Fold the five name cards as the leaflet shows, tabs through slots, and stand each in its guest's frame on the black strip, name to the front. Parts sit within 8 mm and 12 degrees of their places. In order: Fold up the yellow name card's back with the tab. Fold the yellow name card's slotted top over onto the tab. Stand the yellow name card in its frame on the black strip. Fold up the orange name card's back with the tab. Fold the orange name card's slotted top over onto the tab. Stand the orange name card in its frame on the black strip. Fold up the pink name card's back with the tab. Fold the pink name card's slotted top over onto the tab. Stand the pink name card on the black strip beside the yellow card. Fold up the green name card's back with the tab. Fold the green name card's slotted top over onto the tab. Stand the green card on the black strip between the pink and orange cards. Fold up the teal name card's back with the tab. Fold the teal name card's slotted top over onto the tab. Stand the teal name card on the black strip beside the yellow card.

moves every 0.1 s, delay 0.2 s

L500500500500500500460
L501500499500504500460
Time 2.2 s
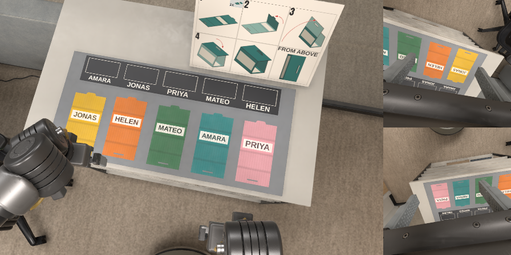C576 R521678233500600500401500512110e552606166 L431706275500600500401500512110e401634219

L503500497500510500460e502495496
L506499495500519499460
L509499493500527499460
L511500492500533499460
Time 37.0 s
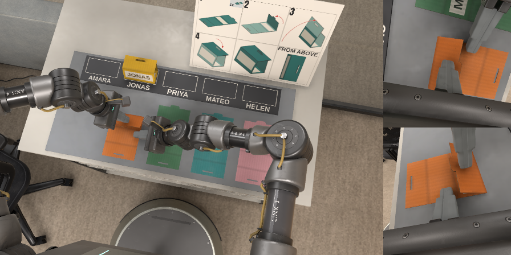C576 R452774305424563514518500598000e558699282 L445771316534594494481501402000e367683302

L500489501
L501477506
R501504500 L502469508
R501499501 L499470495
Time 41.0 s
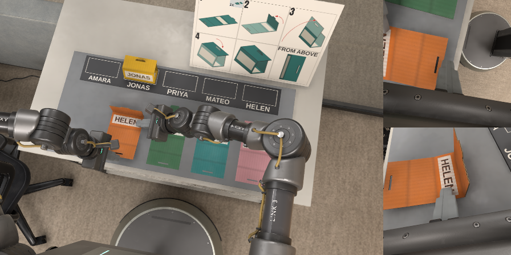C576 R454774315424563514518500598000e556698283 L439769284534594493481500402000e358684297

L501495505
L501482507
L503472512
L504468517e502472499
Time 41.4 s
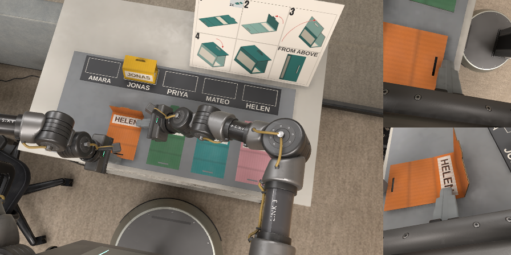C576 R454774315424563514519500598000e556698283 L438774284534594493481499402000e358688297

L506467524e502470499
R501505500 L507470530501499500500
L508475536
L509480541
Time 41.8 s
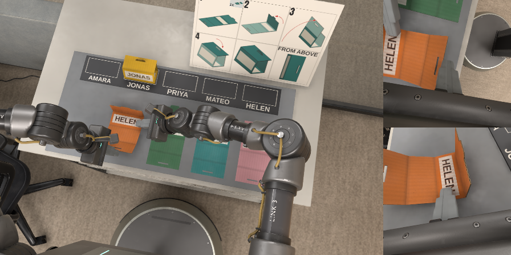C576 R453774315424563514518500598000e556698283 L439762289534594493481500402000e358678297

L508487542
L508493540
L507498537
L507501535
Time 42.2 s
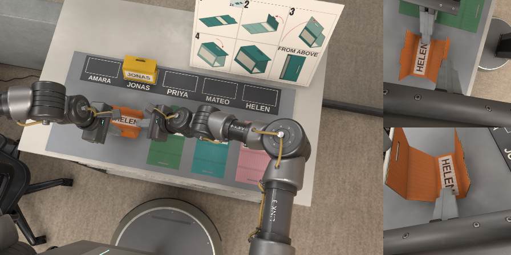C576 R454774315424563514519500598000e556698283 L443754305534594494481500402000e361672298

L506505532e516499507
L505508528
L504508520
L502505510
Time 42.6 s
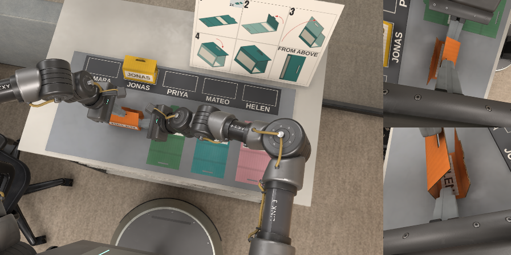C576 R454774315424563514519500598000e556698283 L445754319534594493481500402000e367672301

hold
hold
hold
hold
